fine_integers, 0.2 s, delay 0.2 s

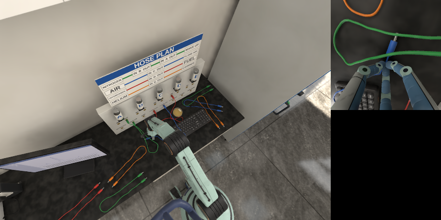R 538 35 18, -8 4 -100, 90 -44 -9, 0, tips 0 -9 149, 7 4 149, -6 4 149. Base. Camera 168 169 1216, 39 -26 -89, -54 -84 1
53789,3486,1788,-25966,-16238,753,26,0,-891,14867,687,409,14879,-637,393,14883,0,0,0

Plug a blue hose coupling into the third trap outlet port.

53777,3491,4721,-25961,-16232,759,1180,0,1067,13840,-1353,-792,13416,1394,-825,13379,0,-2,1
